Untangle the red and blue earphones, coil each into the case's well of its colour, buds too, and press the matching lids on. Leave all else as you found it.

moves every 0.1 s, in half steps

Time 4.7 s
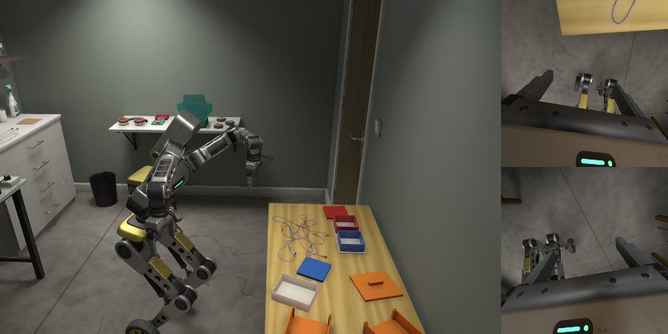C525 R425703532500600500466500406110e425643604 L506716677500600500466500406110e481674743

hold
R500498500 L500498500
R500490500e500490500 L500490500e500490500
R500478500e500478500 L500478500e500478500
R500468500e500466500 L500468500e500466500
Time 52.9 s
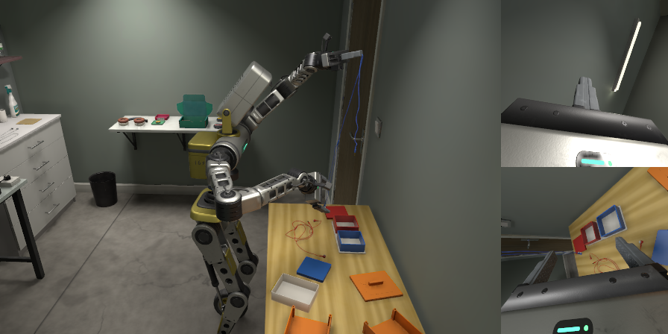C525 R579683583563562547492565425110e486652514 L601548601568474431429500430000e546600697

R500500500562562548500e501494498
R500500500563562547500
R499500502563562547500
R499502502558558543500
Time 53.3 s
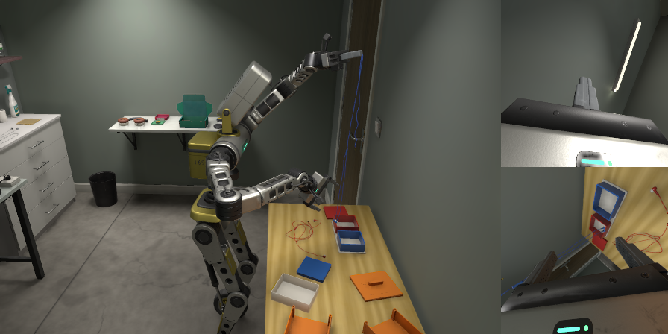C525 R579683583563562547441577477110e486652514 L601548601568474431429500430000e546600697

R500500500537536529500
hold
R500500500502502501500
hold
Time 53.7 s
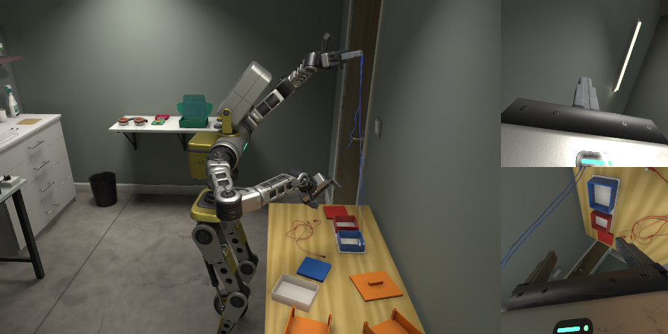C525 R579683583563562547430571499110e486652514 L601548601568474431429500430000e546600697

hold
hold
hold
hold
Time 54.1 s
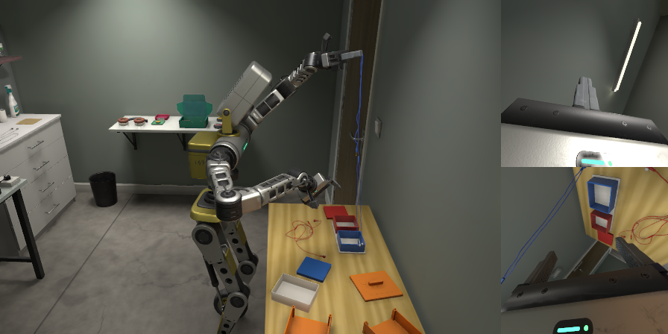C525 R579683583563562547430571499110e486652514 L601548601568474431429500430000e546600697

hold
hold
hold
hold
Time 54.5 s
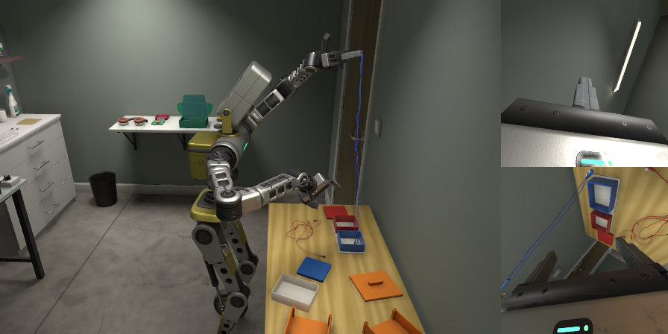C525 R579683583563562547430571499110e486652514 L601548601568474431429500430000e546600697

hold
hold
hold
hold
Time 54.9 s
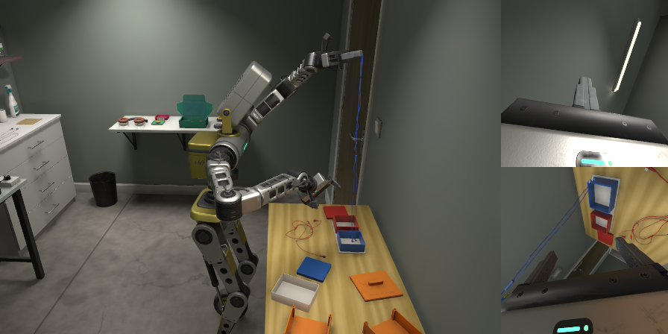C525 R579683583563562547430571499110e486652514 L601548601568474431429500430000e546600697

hold
hold
hold
hold
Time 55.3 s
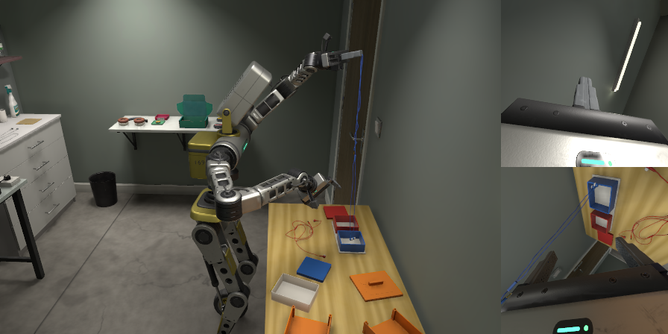C525 R579683583563562547430571499110e486652514 L601548601568474431429500430000e546600697

hold
hold
hold
hold
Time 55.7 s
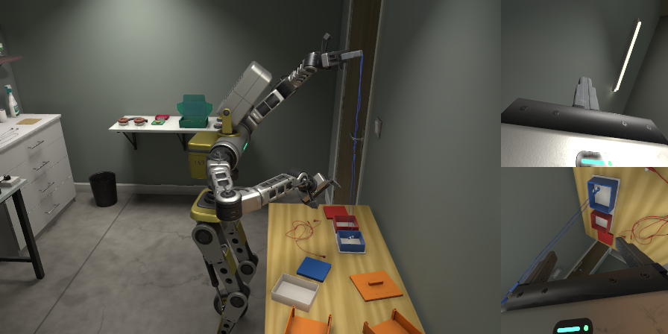C525 R579683583563562547430571499110e486652514 L601548601568474431429500430000e546600697

hold
hold
hold
hold
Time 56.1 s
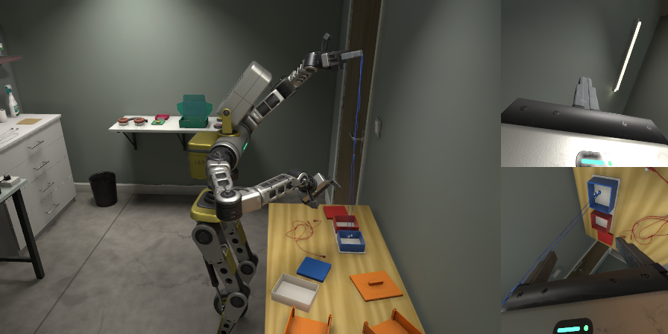C525 R579683583563562547430571499110e486652514 L601548601568474431429500430000e546600697

hold
hold
hold
hold
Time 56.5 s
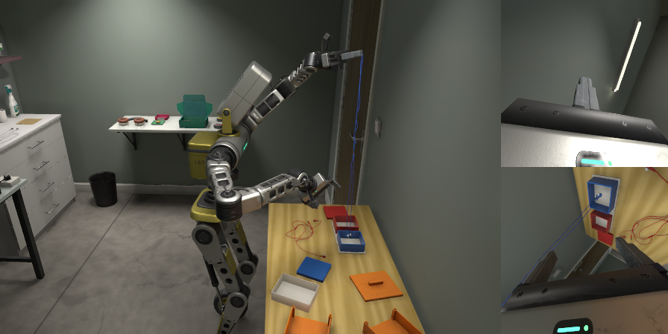C525 R579683583563562547430571499110e486652514 L601548601568474431429500430000e546600697

hold
hold
hold
hold
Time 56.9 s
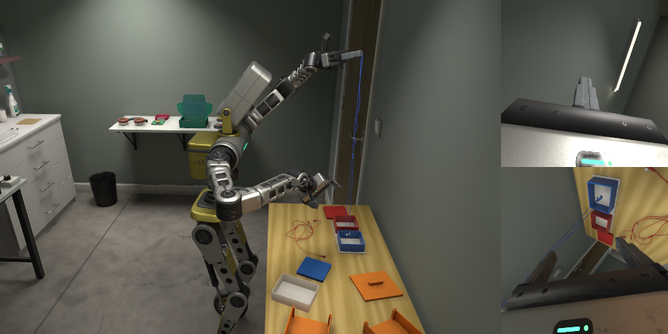C525 R579683583563562547430571499110e486652514 L601548601568474431429500430000e546600697

hold
hold
hold
hold
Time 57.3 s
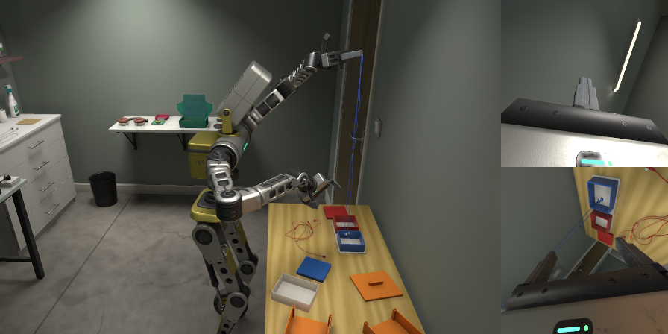C525 R579683583563562547430571499110e486652514 L601548601568474431429500430000e546600697

hold
hold
hold
hold
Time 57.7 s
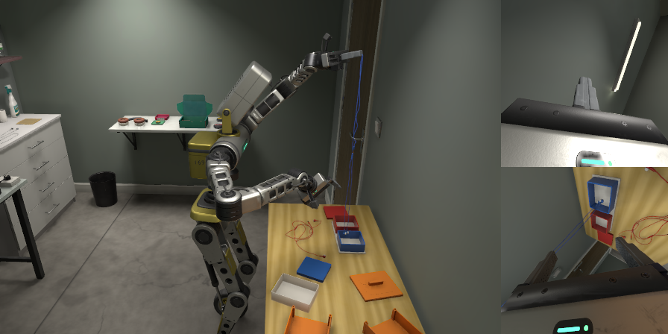C525 R579683583563562547430571499110e486652514 L601548601568474431429500430000e546600697

hold
hold
hold
hold
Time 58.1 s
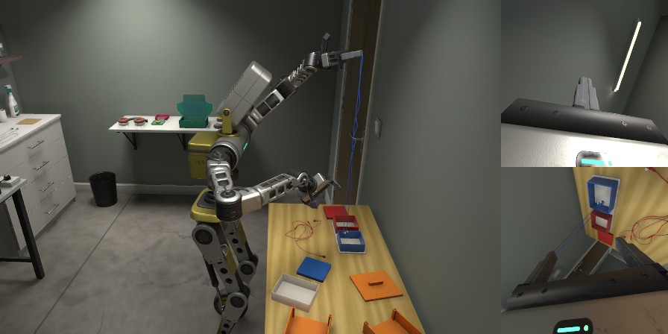C525 R579683583563562547430571499110e486652514 L601548601568474431429500430000e546600697

hold
hold
hold
hold
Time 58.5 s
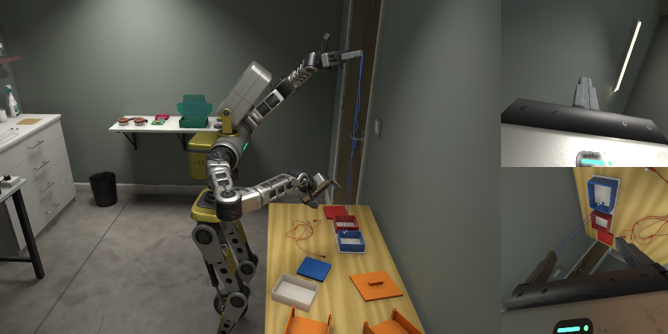C525 R579683583563562547430571499110e486652514 L601548601568474431429500430000e546600697

R503496502503500499500
R509484508510502499500
R518464517518506497500e511486502 Le501500498
R526444527526508495500e512476503
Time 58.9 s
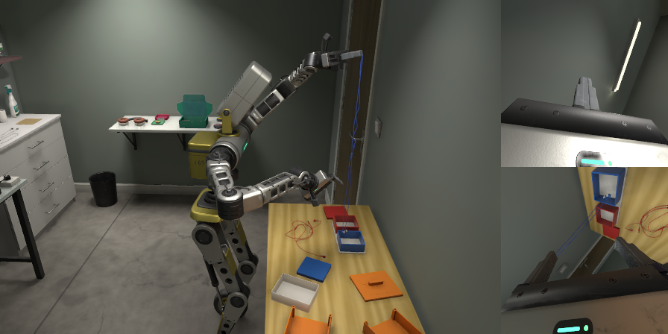C525 R581678585565556551431572508110e487651514 L601548601568474431429500430000e546600697

R532426533535510495500e519468507
R535410535542512495500e521464508
R536394533548512493500e518460508
R536384530551512493500e517454510 L500500500
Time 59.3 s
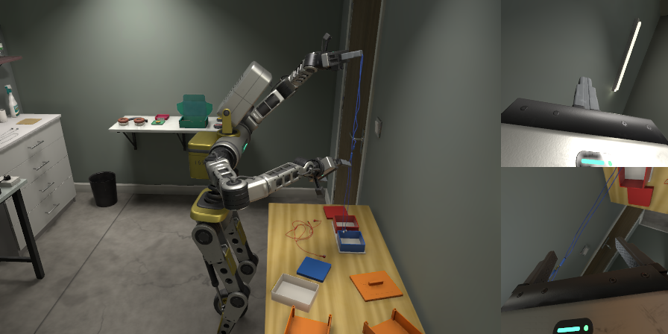C525 R589657592572535560436568537110e491643516 L601548601568474431429500430000e546600697

R531378525552510494500e514454511
R526378520551508493500e509452512
R519384511546508492500e503454511
R513396505541506494500e500456512
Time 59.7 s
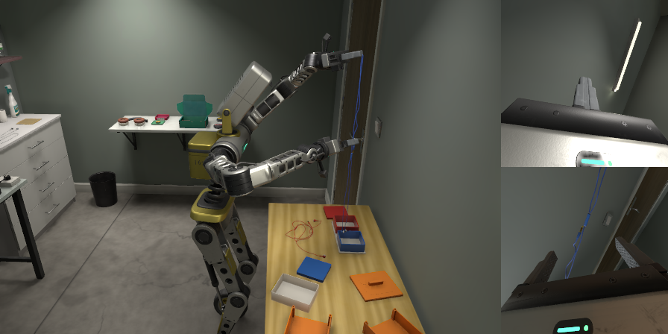C525 R594632596577508563443552563110e494633519 L601549601568474431429500430000e546601697

R509412501534504494500e498460511
R505432499525502496500e497472510
R502456497516500496500e496484507
R501480498508500498500e498492503
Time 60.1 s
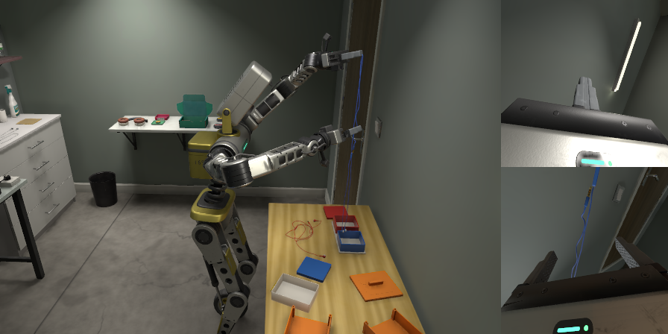C525 R595619596578496563445543572110e493627520 L601549601568474431429500430000e546600698

hold
hold
hold
R502500501
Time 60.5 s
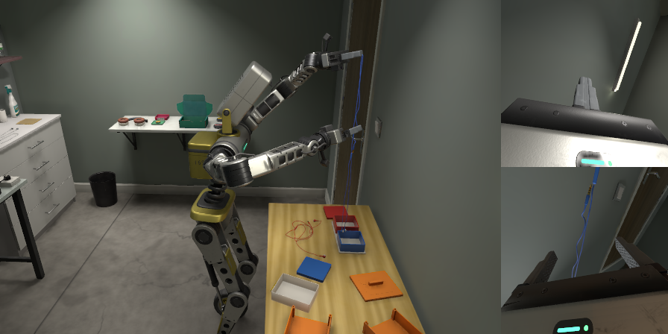C525 R595619596578495562445542572110e493626520 L601549601568474431429500430000e546600697

R512500507
R527500518
R544500528
R554498534499500502500
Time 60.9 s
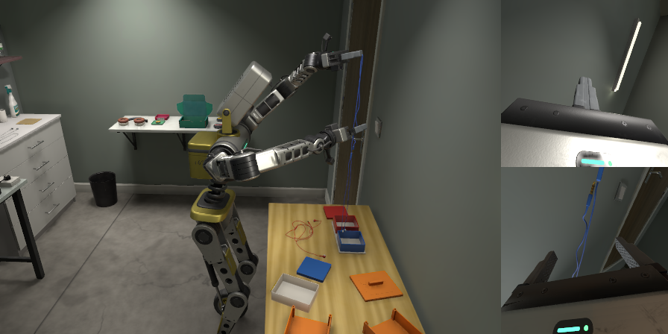C525 R601618600578495563445542572110e499623524 L601549601568474431429500430000e546600697

R548500528
R534498520493500496500 L500500500500502500500
R518498508463500471500e522522506 L498500499507506504500
R506498501433502444460 L500500500514510508500
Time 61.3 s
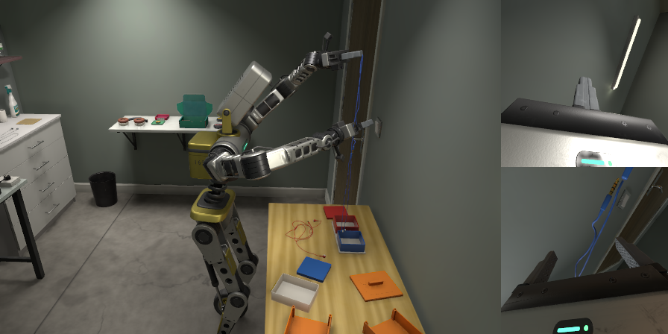C525 R609618605577497563452562562110e507624528 L601549601566477429427501432000e546600698

R501500498420504432500 L500500500517512507500
R498500499420504432460e501500498 L500500500517514507500
R500500500424504439482e501508498 L500504500514514508500
R500500500431504443500e497490501 L501506498512512507500
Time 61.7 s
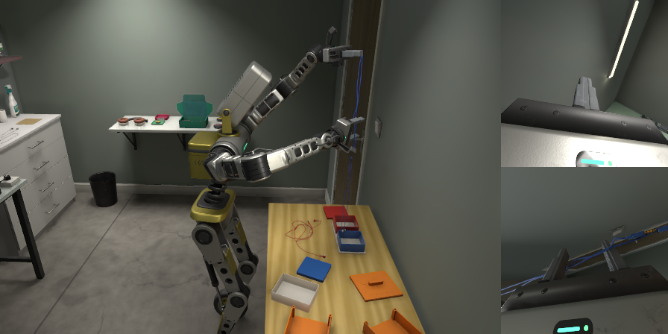C525 R609618604577497563494599513063e508625528 L601549601560490421420503440000e546600696

R500500500431502443500 L499512497514510508500
R500500500425504437500 L497520498516512509500
R500500500419504433500 L498532496516514509500
R501502498417504432500 L502542492517514507500
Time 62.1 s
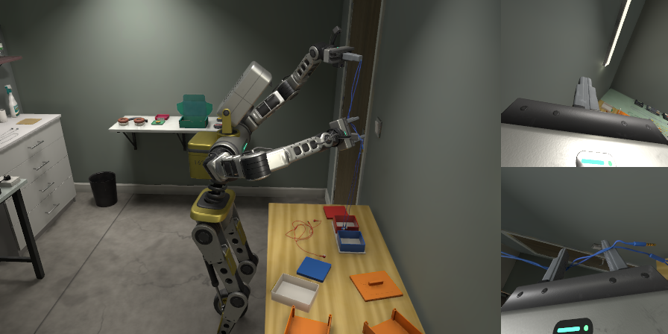C525 R609618604577496563533588465063e507624528 L601553600554501416416504447000e547602694

R500500500417504432500 L502546492517514507500
R499500502418504431500 L500550493516514509500e510512499
R500500500418504431500 L501552494516512509500
R500500500415504431500 L504554493516512509500
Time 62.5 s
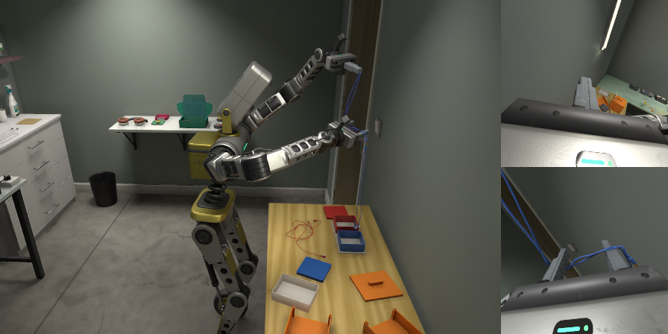C525 R609618604578496563563515424063e508625528 L601565599543516411410505457000e550605693

R500498500415504431500 L502552492517514510500
R500500500417504432500 L502550492517514510500
R500500500418504431500 L505546491516512509500
R500500500418504431500 L506540490516512509500
